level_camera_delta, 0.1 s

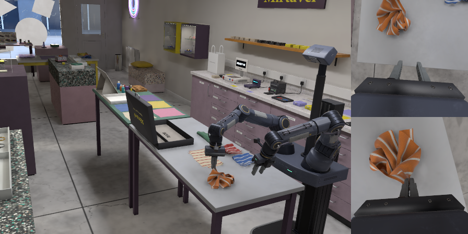R 252 852 1780, -1 100 0, -100 -1 -2, 2. L 455 781 1584, -17 93 34, 90 0 43, 38. Base. Camera 1774, 1 30 95, 100 -4 0

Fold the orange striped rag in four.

R520458497500498499501 L500500500 B500500500
